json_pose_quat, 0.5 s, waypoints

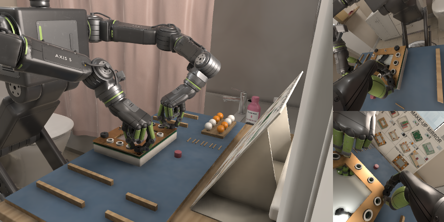R 492 -97 67, -1 0 -100, 97 24 -1, 17, tips 15 32 124, 23 63 125, 6 64 125, -10 42 56, -22 42 51. L 494 93 68, 1 0 -100, 72 69 0, 18, tips 16 -30 124, 24 -64 126, 6 -63 125, -10 -42 59, -22 -41 54. Base. Camera 894 -661 423, -46 82 -34, 87 50 3
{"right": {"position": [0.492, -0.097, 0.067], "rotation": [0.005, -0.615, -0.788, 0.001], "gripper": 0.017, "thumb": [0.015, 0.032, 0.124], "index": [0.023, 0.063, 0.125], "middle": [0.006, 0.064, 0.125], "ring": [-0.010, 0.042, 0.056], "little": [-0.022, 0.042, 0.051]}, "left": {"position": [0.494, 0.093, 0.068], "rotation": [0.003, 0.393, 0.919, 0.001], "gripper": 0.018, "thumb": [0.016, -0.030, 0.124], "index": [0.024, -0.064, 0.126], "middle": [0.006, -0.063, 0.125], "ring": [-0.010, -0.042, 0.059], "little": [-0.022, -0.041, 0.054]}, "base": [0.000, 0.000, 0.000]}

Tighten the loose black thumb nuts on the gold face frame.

{"right": {"position": [0.492, -0.097, 0.068], "rotation": [0.000, -0.899, -0.437, 0.001], "gripper": 0.002, "thumb": [0.016, 0.046, 0.119], "index": [0.022, 0.056, 0.123], "middle": [0.006, 0.057, 0.122], "ring": [-0.010, 0.043, 0.056]}, "left": {"position": [0.494, 0.092, 0.069], "rotation": [0.003, 0.756, 0.654, 0.000], "gripper": 0.001, "thumb": [0.015, -0.043, 0.121], "index": [0.022, -0.056, 0.123], "middle": [0.006, -0.058, 0.123], "ring": [-0.010, -0.043, 0.057], "little": [-0.021, -0.042, 0.051]}}
